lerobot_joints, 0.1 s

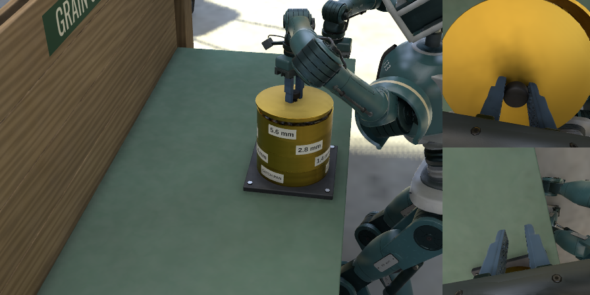R joints 98 41 -82 123 -78 98 -23, 350 -127 169, 0 -1 -100, -97 -26 0, 24. L joints -27 138 53 121 -48 85 -135, 324 193 262, -3 8 -100, -26 -96 -6, 29. Torso joints 370. Base. Camera -326 1611 1156, 44 -70 -56, -86 -51 -2
{"right_j1.pos": 98.3, "right_j2.pos": 41.3, "right_j3.pos": -82.5, "right_j4.pos": 122.6, "right_j5.pos": -77.5, "right_j6.pos": 97.9, "right_j7.pos": -22.5, "right_grip.pos": 22, "left_j1.pos": -26.5, "left_j2.pos": 137.5, "left_j3.pos": 52.8, "left_j4.pos": 121.1, "left_j5.pos": -47.5, "left_j6.pos": 85.5, "left_j7.pos": -135.3, "left_grip.pos": 26, "t1.pos": 369.8, "forward.pos": 0.0, "left.pos": 0.0, "turn_left.pos": 0.0}

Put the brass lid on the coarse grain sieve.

{"right_j1.pos": 98.5, "right_j2.pos": 41.1, "right_j3.pos": -82.4, "right_j4.pos": 122.6, "right_j5.pos": -77.3, "right_j6.pos": 98.0, "right_j7.pos": -22.3, "right_grip.pos": 22, "left_j1.pos": -32.4, "left_j2.pos": 140.5, "left_j3.pos": 57.4, "left_j4.pos": 119.7, "left_j5.pos": -49.4, "left_j6.pos": 86.0, "left_j7.pos": -131.4, "left_grip.pos": 0, "t1.pos": 368.5, "forward.pos": 0.1, "left.pos": -0.2, "turn_left.pos": 0.0}
